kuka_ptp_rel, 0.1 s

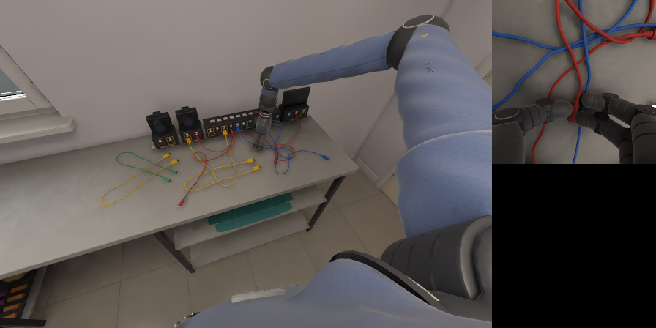R joints 99 44 -122 91 -60 9 -7, 819 -340 4, 0 10 -100, -81 58 5, 8, tips 0 -14 158, 15 20 158, -15 13 160. Torso joints 754. Base. Head -19 49. Camera 131 -32 707, 62 -21 -76, -32 -95 0

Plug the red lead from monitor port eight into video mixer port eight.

PTP_REL {A1 0.23, A2 0.10, A3 0.10, A4 0.18, A5 -0.24, A6 0.06, A7 0.05}
GRIP(4.7)
